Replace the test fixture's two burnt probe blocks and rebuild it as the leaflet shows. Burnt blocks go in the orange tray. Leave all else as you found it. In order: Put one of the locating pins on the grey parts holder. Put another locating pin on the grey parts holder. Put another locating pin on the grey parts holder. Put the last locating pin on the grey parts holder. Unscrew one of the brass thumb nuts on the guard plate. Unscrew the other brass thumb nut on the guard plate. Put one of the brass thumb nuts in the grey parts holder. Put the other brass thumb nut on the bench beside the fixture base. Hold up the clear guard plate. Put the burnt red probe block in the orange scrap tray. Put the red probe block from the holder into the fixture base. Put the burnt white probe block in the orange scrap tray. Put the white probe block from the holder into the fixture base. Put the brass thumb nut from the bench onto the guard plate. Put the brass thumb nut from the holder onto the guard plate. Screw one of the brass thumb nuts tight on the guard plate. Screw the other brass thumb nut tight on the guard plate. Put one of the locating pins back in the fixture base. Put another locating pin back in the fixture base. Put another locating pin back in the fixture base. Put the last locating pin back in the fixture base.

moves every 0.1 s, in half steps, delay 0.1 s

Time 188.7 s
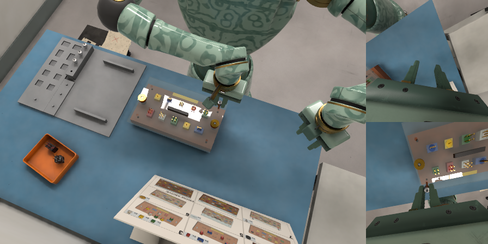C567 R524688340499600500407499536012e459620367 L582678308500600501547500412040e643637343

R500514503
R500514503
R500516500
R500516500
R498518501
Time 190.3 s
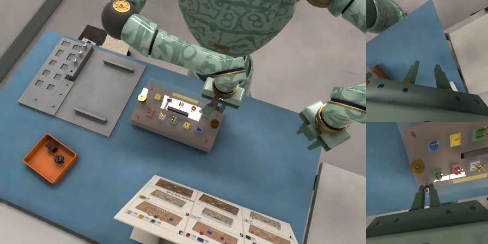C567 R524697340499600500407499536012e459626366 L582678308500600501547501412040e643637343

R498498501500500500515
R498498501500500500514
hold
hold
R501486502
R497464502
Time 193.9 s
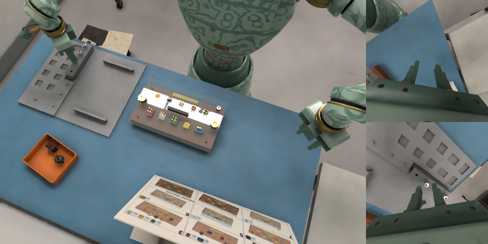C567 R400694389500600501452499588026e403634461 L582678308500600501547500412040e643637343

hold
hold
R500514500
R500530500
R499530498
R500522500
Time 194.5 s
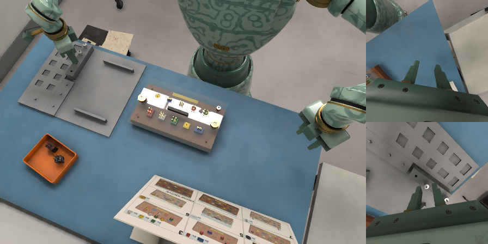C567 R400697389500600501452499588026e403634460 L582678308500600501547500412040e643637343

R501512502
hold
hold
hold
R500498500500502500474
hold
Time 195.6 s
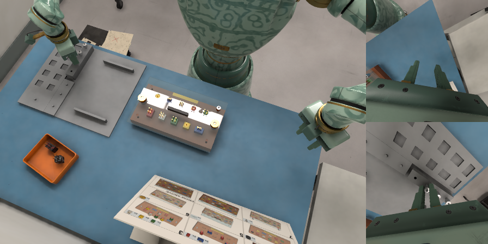C567 R400698389500600500453500588012e403634460 L582678308500600501547500412040e643637343

R502438499
R519434489500498500500
R545436473
R567452457500496500500
R583478448e490474434
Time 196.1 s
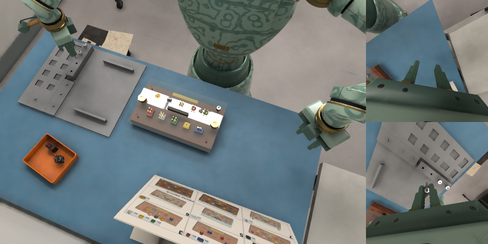C567 R407682384499600500452500588012e402632458 L582678308500600501547500412040e643637343

R590496443500496500500e494468426 Le500506500
R591498442499496498500
R591498442499496498500
R593500444499496498500
R593500444499496498500
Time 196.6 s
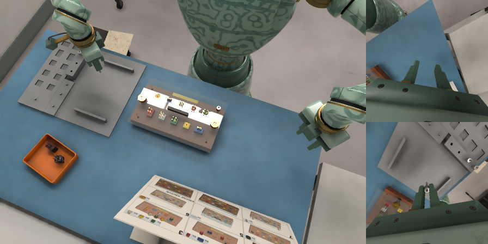C567 R431681368499600500449499586012e401624437 L582678308500600501547500412040e642638343

R591500442499496498500
R591500442499496498500
R591500442499496498500
R591500442499494498500
R591500442
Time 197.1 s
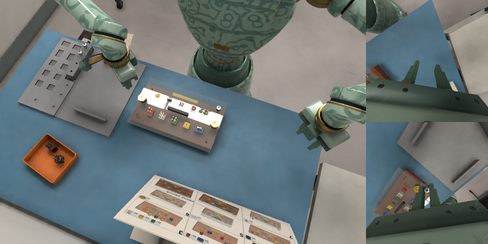C567 R455681352499600501445499584012e409618410 L582678308500600501547500412040e642638343

R593500441499496498500
R591500442497496500500
R591500442497496500500
R591500442497496500500
R591500442498496497500
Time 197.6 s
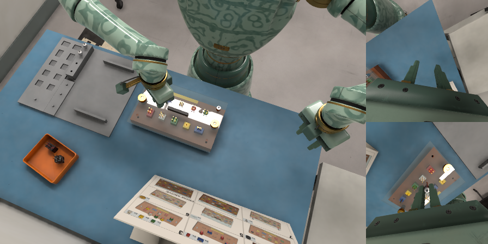C567 R480681336498600501442498582012e426615386 L582678308500600501547500412040e642638343

R593500441498496497500
R590500441497496500500
R590500441497496500500
R585504444497496500500
R574510452497496500500
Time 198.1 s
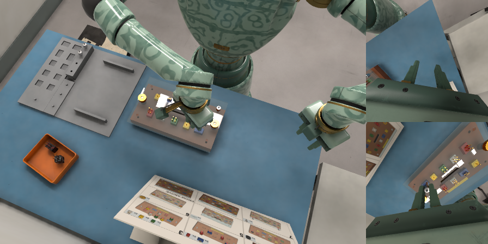C567 R505681320499600501439499579012e450616370 L582678308500600501547500412040e642638343

R553518467
R523526484
R505524494
hold
hold
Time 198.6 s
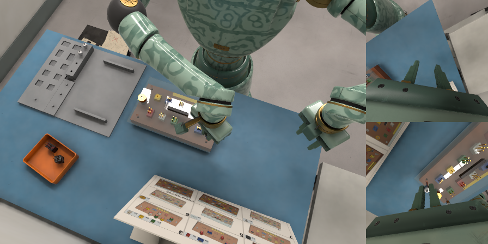C567 R514687314499600500438500579012e464622365 L582678308500600501547500412040e642638343

hold
hold
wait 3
R501504502
R501510502
R501512502
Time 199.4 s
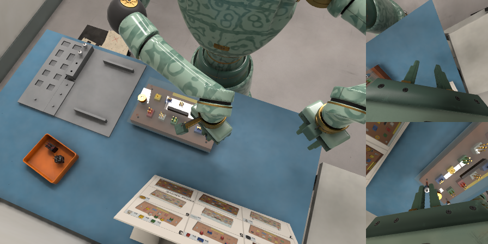C567 R514687314499600500438500579012e464622365 L582678308500600501547500412040e642638343

R500512503
R500512503
R500514500
R500516500
R500516500
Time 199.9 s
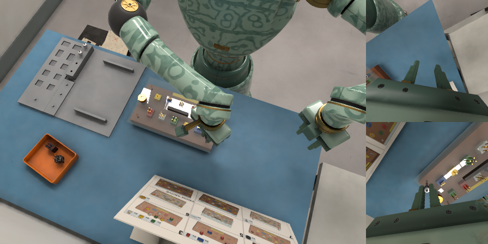C567 R514691314499600500438500579012e464624365 L582678308500600501547500412040e642638343

R498518501
R498522501
R498522501
R498526501
R498520501
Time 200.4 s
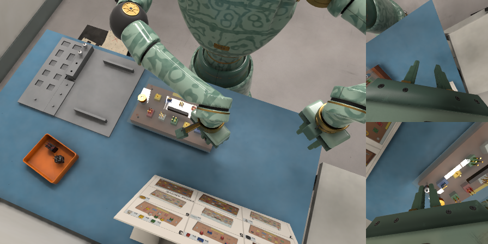C567 R514696314499600499438500579012e464627365 L582678308500600501547500412040e642638343

hold
R498504501
R498500501
R498498501
hold
hold
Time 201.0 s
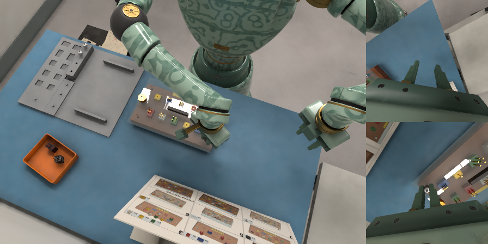C567 R514697314499600499438500579012e464628365 L582678308500600501547501412040e642638343

R498498501500500500515
R498498501500500500514
hold
hold
R500486503
R496462505
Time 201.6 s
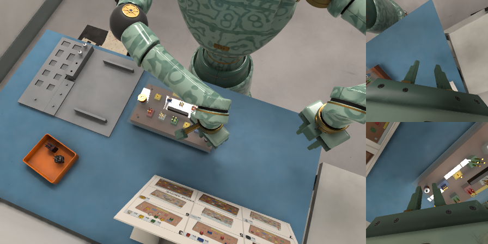C567 R514696314499600500438500579026e464628365 L582678308500600501547500412040e642638343

R478452518
R447460540500502500500
R423476557500504500500
R413490564
R412496565503504500500
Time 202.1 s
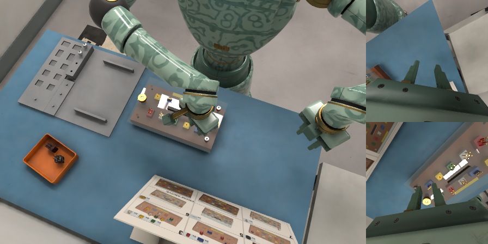C567 R504687322499600499439501579026e451620369 L582678308500600501547501412040e642638343

R413498564503504500500
R414500566503504500500
R412500565503504500500
R410500567503504500500
R413500567503504500500
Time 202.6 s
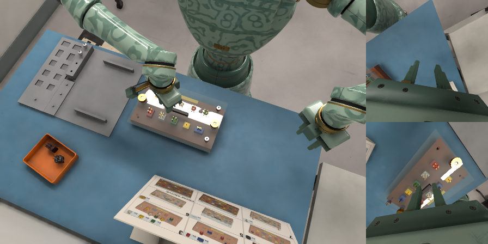C567 R480687339499600499442500581026e426617385 L582678308500600501547501412040e642638343

R412500565501504502500
R412500565501504502500
R413500567502506499500
R412500565
R412500565501504502500
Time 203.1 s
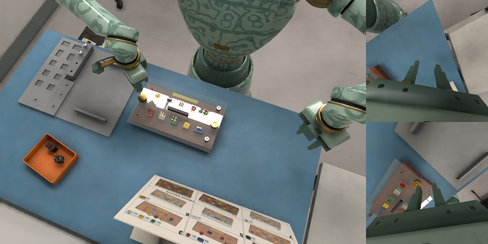C567 R457687357500600499445501584026e408619410 L582678308500600501547501412040e642638343

R412500565501504502500
R412500565501504502500
R412500565503504500500
R412500565503504500500
R412500565501504502500
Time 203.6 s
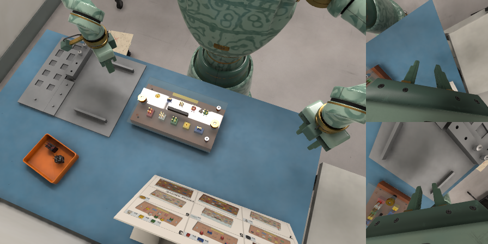C567 R433687375500600499448501586026e401626440 L582678308500600501547501412040e642638343

R412500565501506502500
R410500567
R418508561501504502500
R431520552
R452528536504502502500
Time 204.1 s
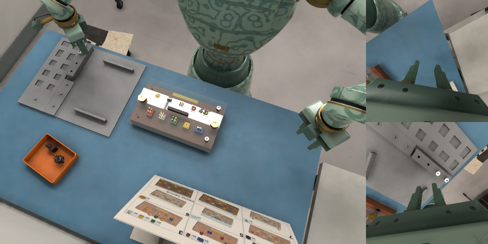C567 R410687392501600499452501588026e404635465 L582678308500600501547501412040e642638343

R477532516
R493524505
R500510503
hold
hold
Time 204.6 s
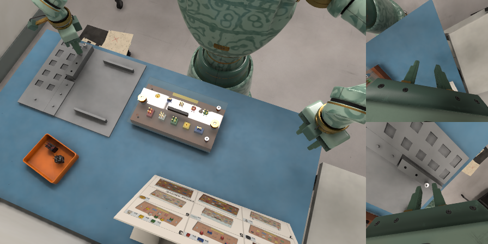C567 R404694397500600501452499588026e406637470 L582678308500600501547500412040e642638343

R500500500
hold
hold
R499514498
R499528496
R499530498
